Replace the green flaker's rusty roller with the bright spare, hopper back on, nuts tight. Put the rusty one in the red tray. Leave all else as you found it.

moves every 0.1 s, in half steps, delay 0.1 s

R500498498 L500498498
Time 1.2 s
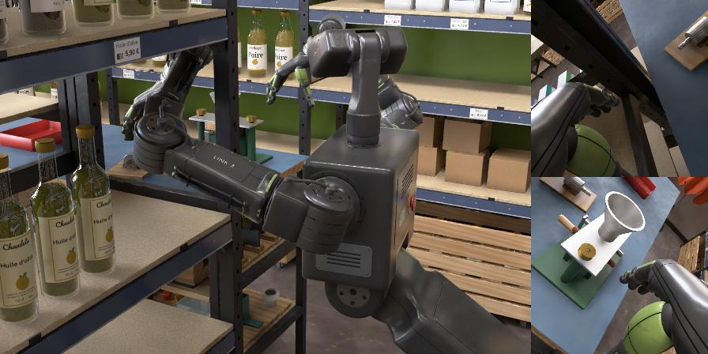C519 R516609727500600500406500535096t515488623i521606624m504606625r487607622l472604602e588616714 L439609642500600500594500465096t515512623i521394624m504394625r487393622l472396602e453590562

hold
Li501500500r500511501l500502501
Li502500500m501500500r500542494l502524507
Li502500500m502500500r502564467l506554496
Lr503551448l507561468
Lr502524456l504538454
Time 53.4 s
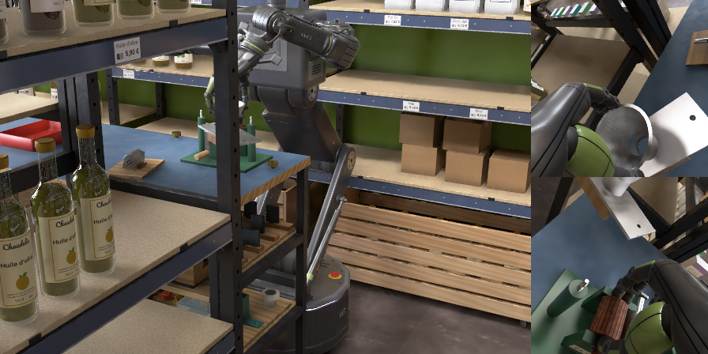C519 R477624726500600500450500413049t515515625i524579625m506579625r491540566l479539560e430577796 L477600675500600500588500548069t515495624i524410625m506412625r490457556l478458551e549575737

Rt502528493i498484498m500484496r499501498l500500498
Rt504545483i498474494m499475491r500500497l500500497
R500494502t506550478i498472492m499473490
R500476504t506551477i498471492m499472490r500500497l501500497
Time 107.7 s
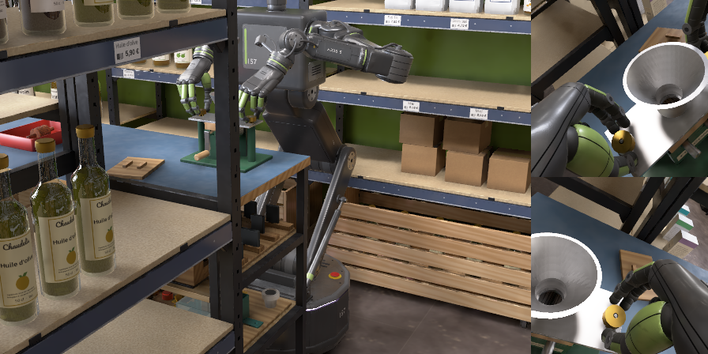C519 R455616739516598488441500419030t515525624i523569626m506570626r490540565l479539559e403575814 L489617719486598514570500572029t515476624i524432625m506432625r490459560l478460555e586588744

R498498502500464500500 L500496502500462500500r500501505l500501504
R498500502500462500500 L500498504500462500500r500500502
R498496500500462500500 L500498504500464500500
R498498502500464500500 L500498504500464500500
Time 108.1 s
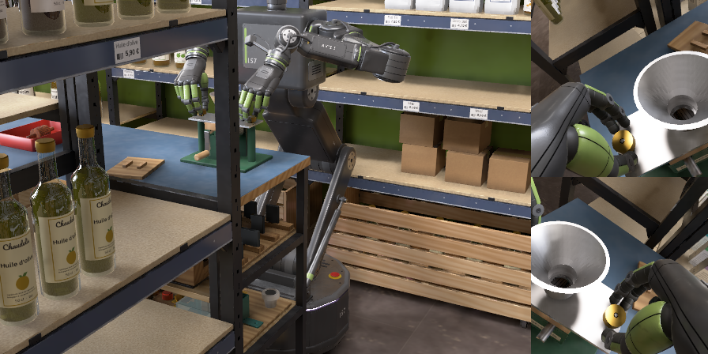C519 R455616739519598494469500405030t515525624i523569626m506570626r490540566l479539559e398577819 L489616719482598509544500590029t515475625i524432625m506432625r490460566l478461560e583587743

R500498502500464498500 L500498504500464500500e475492490
R500498502498464498500e489504513 L500498504498462500500
R498498502498464500500 L500496504498462498500
R498498502500462500500 L498496504500464498500
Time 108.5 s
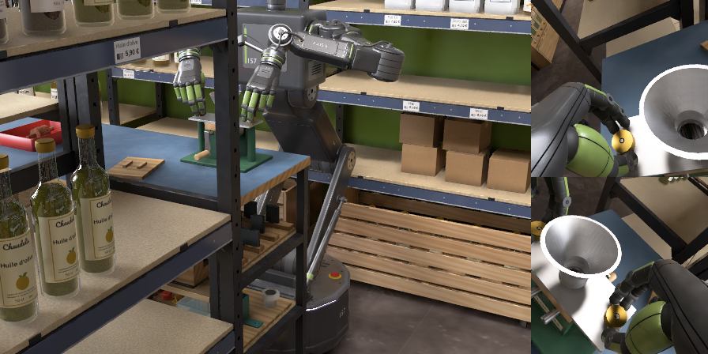C519 R455616739520598499496499400030t515525624i523569626m506570626r490540566l479539559e396578822 L489616719480598503518501598029t515475625i524432625m506431625r490460566l478461560e578586741

R500500502500464500500 L498498504500464500500
R500498502500476500500 L500498504500476500500
R500496502500490500500
L502498502500498500500
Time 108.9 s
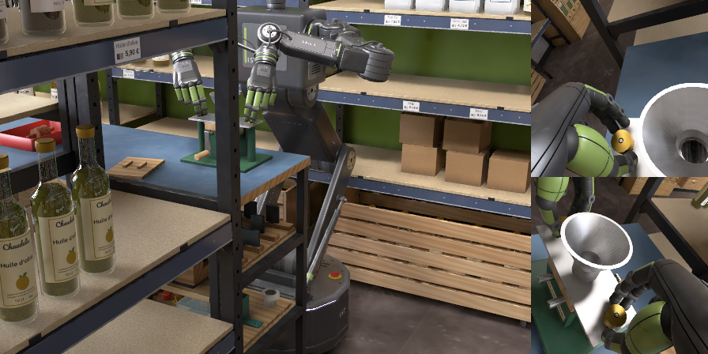C519 R455616739520598503516500401030t515525624i523569626m506570626r490540566l479539559e395580822 L489616719480598499498500600029t515475625i524432625m506431625r490460566l478461560e573586739

hold
hold
Rt500503500i500495499m500495499 Lt500496500i500504500m500503501
R500500502t500505500i500493499m500494499 L500498502500502500500t500494500i500505500m500504500
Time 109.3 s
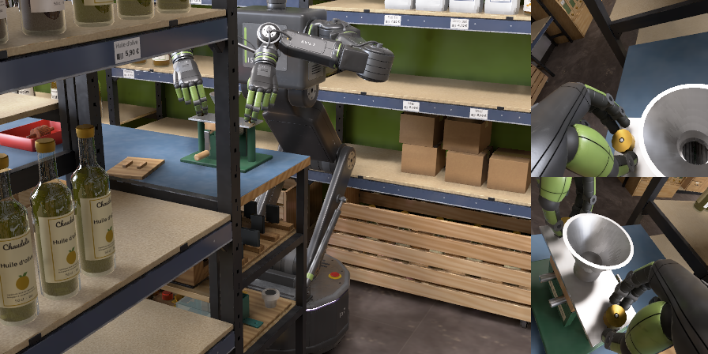C519 R455616739520598503517500401028t515525624i523568626m506569626r490540566l479539559e395580822 L489616719480598499497500600027t515474625i524432625m506432625r490460566l478461560e573586739

R500500502500502500500i500494500m500494500 Li500505500m500505500
R500498504500504500500t500504500i500501500m501500500 L500498504500504500500t500499500i500501500m500501500
R500498506500514500500t500505499i499498499m500497499 L500498504500514500500t501486495i499505498m500506497r500500499l501499499
R500498506500524500500t502518494i499491497m500491496r500500498l500500498 L500498502500524500500t502474490i498511496m499513495r500500497l501500497
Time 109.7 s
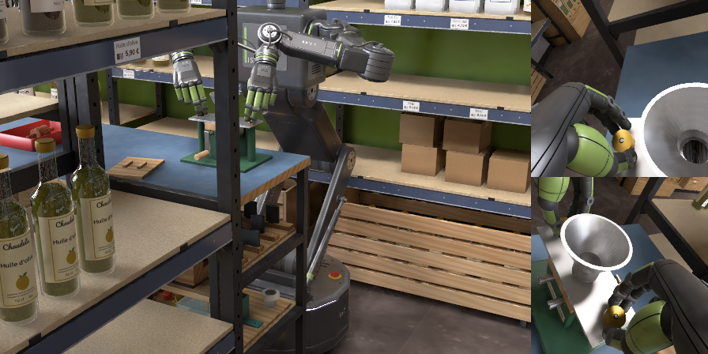C519 R455616738520598502512500401023t515529625i524566625m507567626r490540566l479539559e395579822 L489616719480598500502500600021t516471625i524437625m506434626r490460566l478461560e574586740

R500498504500530500500t503529488i498483495m499484493r500500497l501500497 L500498502500530500500t503466485i497516494m499517492
R500498504500534500500t504531486i497481494m499482492 L500496500500534500500t502475491i498511497m499514495r500500497l501500497
R500496504500534500500t506531486i497481493m499482492r500500497l501501497 L500496500500534500500r500500497l501499497
R500496504500534502500m499482492r500500497 L500496500500534500500t499479492i499509497m500511496
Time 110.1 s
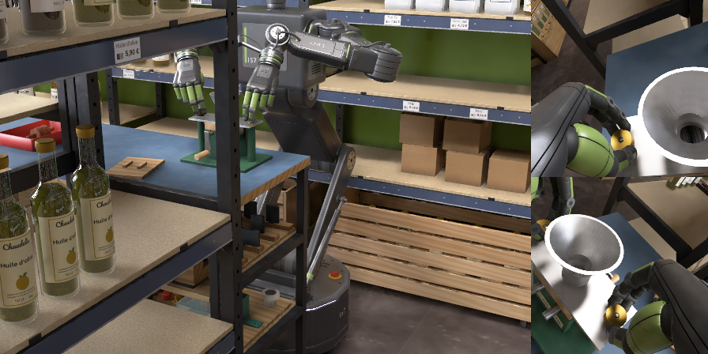C519 R455616739520598498489500401018t511532623i524564625m506565625r490540563l479539556e396578821 L489617719481598505525500597017t519469624i523438625m505436625r490460562l479461556e580587741

R498496504500534502500l500500498e509484491 L498496502500534500500t497478492m501509496r500500497l500500498
R498496504498532500500t510530487r500500497l500500498 L498496502500532502500t496476490i499510496m501510496l500500498
R498496502500526500500t512529488i496484494l500500498 L498496502500524502500t495473489i498512496m501511496r500499497l500500498
R498496502500518500500 L498496502500516500500t495469486i498514495m500512495l500499498
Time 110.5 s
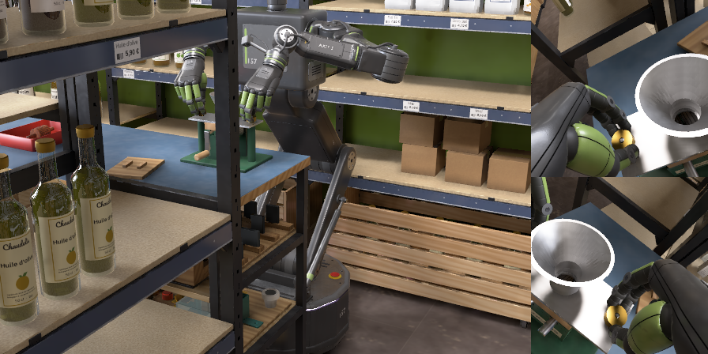C519 R455616739519598493467500405017t509533623i525563625m506566625r490540559l479540553e398576819 L489617719482598509546500589016t521469624i524438625m506437624r490460559l479460553e584587743

R496496504500512500500t514527489i496486495m499483493r500501498l500501498 L498496502500512500500e508494503
R496498504500512500500t515525490m499484493 L498496502500512500500t494469486r499499498l500499499
R498498504500512500500t515524491 L498496502500512500500t493470487i498513495l500499499
R498498504500512500500t515524491i497487495r499501499l500501499 L500496502500512500500
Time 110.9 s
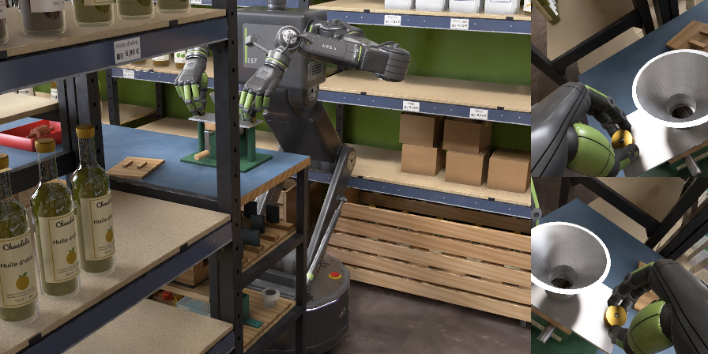C519 R455616739518598492460500408017t510532623i525563625m506565625r490541557l478541552e399575818 L489617719483598511553500585016t520469624i524438625m505437624r490458556l478459551e585587743

R498498504500514500500t515523491m499485494 L498496502500512500500t492472488i498512496m501511496r500498499
R500498502500498500500t516523491 L498498502500496500500
R500498502r500501499 Lt491473488m501510496
hold
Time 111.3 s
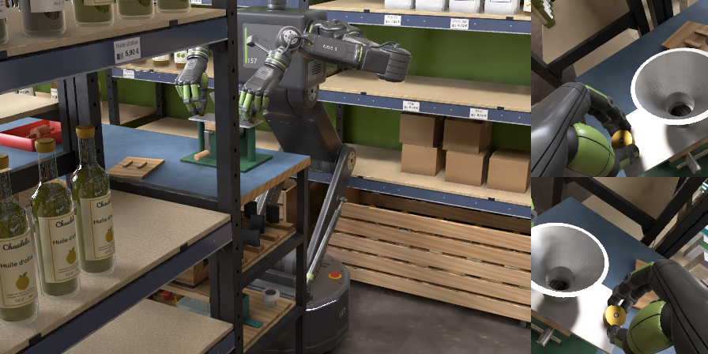C519 R455616739518598492459500409018t512531623i525564625m505564625r490542557l478542551e399575818 L489617719483598511553500585016t520469624i523439625m506437624r490457556l478459551e585587743

L500498502
Lt491472488i499510496
Rt515527489i496484495r500501499 L500498502500506500500t490474489i499509497m500510496
L500498502500520500500m500509496
L500498502500532500500t490475489
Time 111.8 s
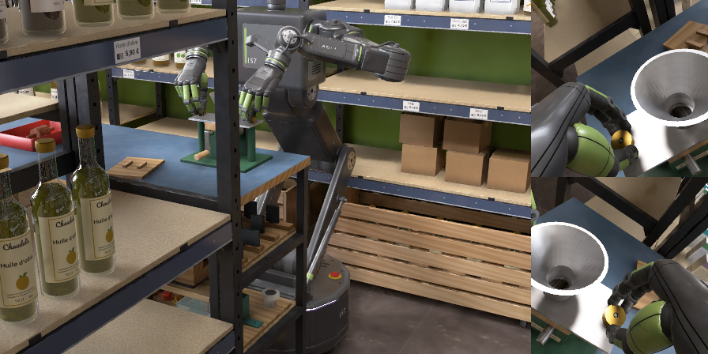C519 R455616739518598492460500409018t512531623i524564625m505564625r490543556l478542551e399575817 L489617719484598511556500583017t519469624i524439624m506437624r490457556l478459551e585587744

L500498500500536500500t490475489
Rt516526490i497484494 L500498500500538500500
L500498498500538500500t490472487i499509496m500513495
Rt516524490i497485494m500487494 L500496498500534500500
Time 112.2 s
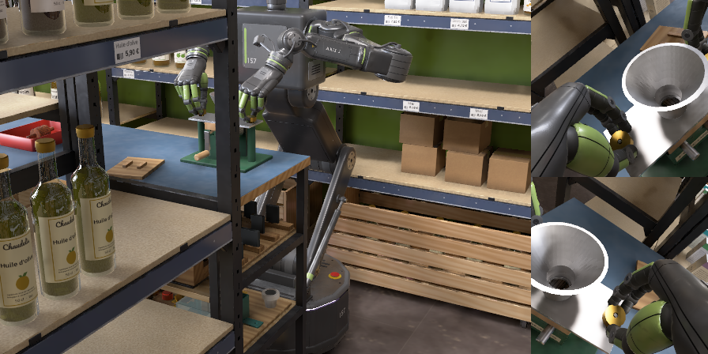C519 R455616739518598492460500409018t512531624i524564626m505564625r490543556l478542551e399575817 L489617719487598515575500566016t519469624i524440624m506436624r490457556l478459551e586588744

L500496498500524500500t489470486
L502498498500516500500i498506498m499515494
Rt515528489i497482494m500486494 L505496492498512502500i499502500
Rt515530487i497480493m500484493 L505496490498512500500m499515494
